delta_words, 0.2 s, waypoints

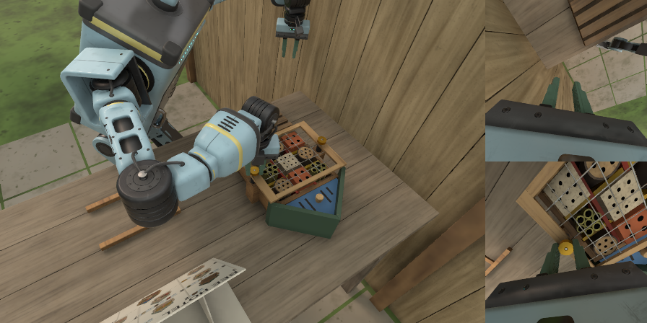R 51 708 548, 0 100 0, 100 0 7, 26. L 187 650 1049, 1 100 0, -99 1 14, 26. Base. Camera 1651, 2 77 63, 100 -2 0

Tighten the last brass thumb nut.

R right 0 cw 26 close 6 L right 0 B500500500
